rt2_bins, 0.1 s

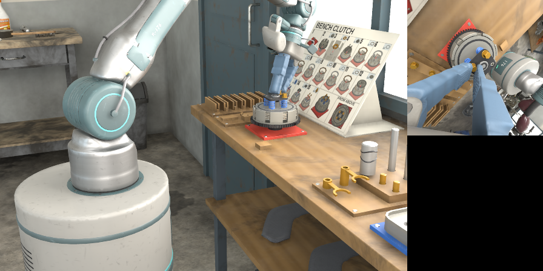R 562 66 105, -40 -13 -90, -85 -30 43, 8. Base. Camera -291 -1059 437, 46 83 -31, 87 -49 -3

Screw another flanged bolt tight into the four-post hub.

0 129 129 128 128 128 105 254 128 128 128
